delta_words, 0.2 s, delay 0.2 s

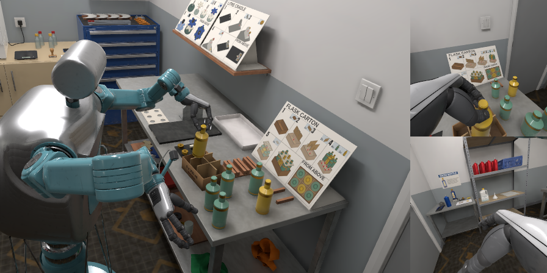R 17 651 668, 78 61 -9, -11 0 -99, 96, tips 15 -12 123, 21 106 124, 4 106 125. L 45 623 1168, 22 82 -52, -91 -2 -42, 15, tips 15 -29 125, 21 -59 126, 4 -59 126. Base. Camera 872, 4 49 87, 100 -8 0

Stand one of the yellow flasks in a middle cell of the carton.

R right 0 L right 2 down 28 tipaway 1 close 14t502483495i499512496m500506498
